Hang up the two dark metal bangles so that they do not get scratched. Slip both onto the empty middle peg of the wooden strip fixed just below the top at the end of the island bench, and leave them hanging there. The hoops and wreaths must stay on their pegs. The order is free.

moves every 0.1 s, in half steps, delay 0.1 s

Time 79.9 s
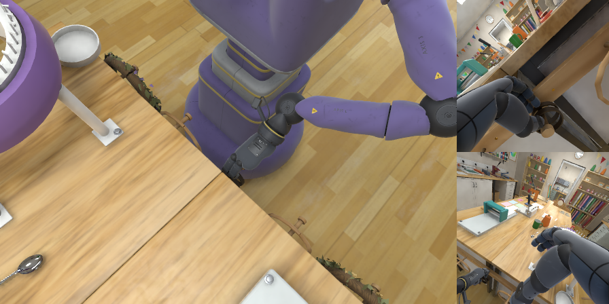C565 R495578367524595478436499423082t517489604i526592607m507592607e437560434 L522695326485598484568522570016t517477605i526445606m507445606e611625330

L515462504t500511500i500487501m500487501
L528452502498500501500
L548450497497500502500t500507500i500493500m500493500
L564454493495500504500
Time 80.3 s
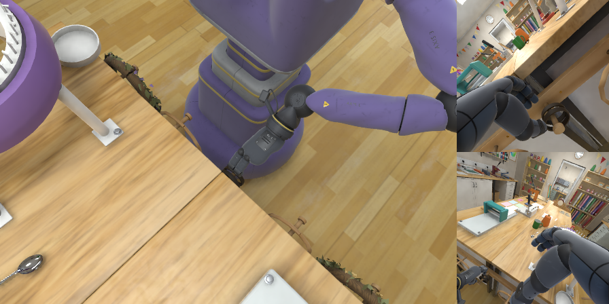C565 R495578367524595478436499423082t517489604i526592607m507592607e437559434 L526686326485598484568522570037t517486606i526433607m507433607e615620329

L571458493
L570460494497500502500
L555468494497500502500
L536478496
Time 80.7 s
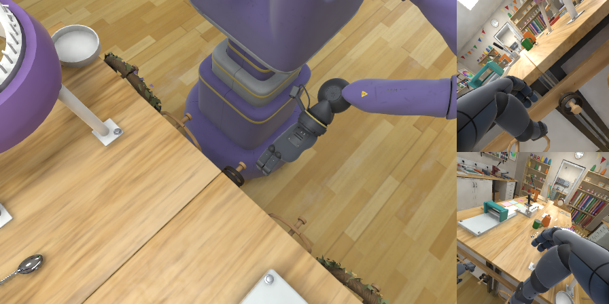C565 R495578367524595478436499423082t517489604i526592607m507592607e437560434 L541677324483597482567525570040t517487606i526432606m507432606e629605334

L517486500498500501500
L506494501
hold
hold
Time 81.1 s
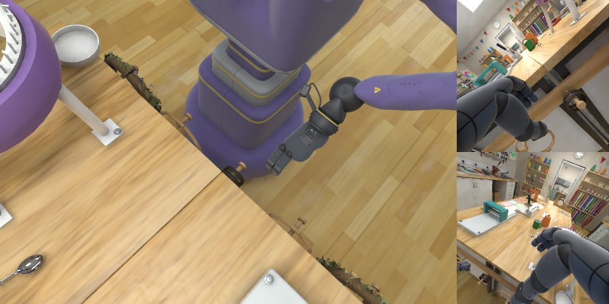C565 R495578367524595478436499423082t517489604i526592607m507592607e437560434 L545675323482597481567526570040t517487606i526432606m507432606e633600336

hold
hold
hold
hold
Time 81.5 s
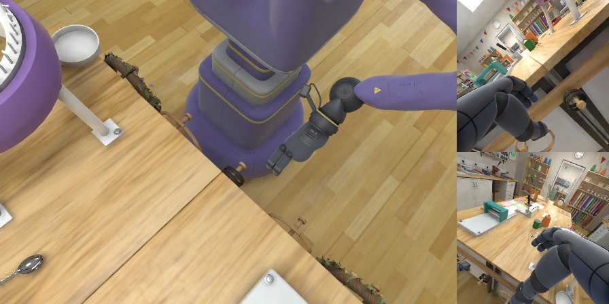C565 R495578367524595478436499423082t517489604i526592607m507592607e437560434 L545676323482597481567526570040t517487606i526432606m507432606e633600336

hold
hold
hold
hold
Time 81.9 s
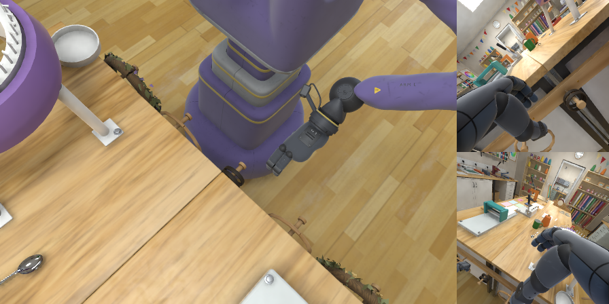C565 R495578367524595478436499423082t517489604i526592607m507592607e437560434 L545676323482597481567526570040t517487606i526432606m507432606e633600336

done
